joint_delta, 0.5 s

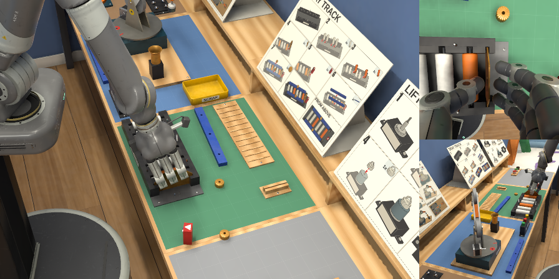R joints 20 17 1 139 21 10 31, 462 -119 66, 28 -3 -96, 25 -96 10, 14, tips 0 -20 175, 30 18 178, 0 18 178, -30 18 178. Torso joints 732. Base. Camera 489 -1245 1238, 5 73 -68, 100 -6 1

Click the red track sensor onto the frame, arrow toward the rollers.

R456458454496455554522501t500500500i500501500m500501500r500500500
